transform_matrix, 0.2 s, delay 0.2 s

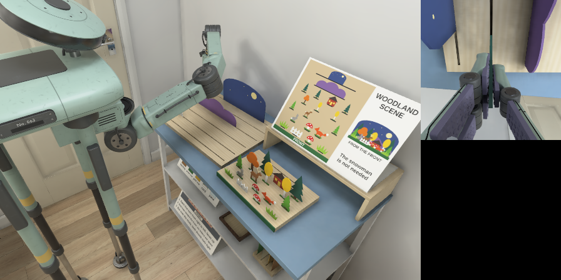R 782 204 130, 0 0 -100, -100 -8 0, 2. Base. Camera 3 -839 824, 46 62 -63, 81 -59 1
matrix: 0.085 -0.996 0.002 0.782 -0.996 -0.085 0.000 0.204 0.000 -0.002 -1.000 0.130; gripper: 0.002
base: 0.000 0.000 0.000

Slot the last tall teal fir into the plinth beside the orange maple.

matrix: 0.085 -0.996 0.001 0.782 -0.996 -0.085 0.000 0.205 0.000 -0.001 -1.000 0.135; gripper: 0.000
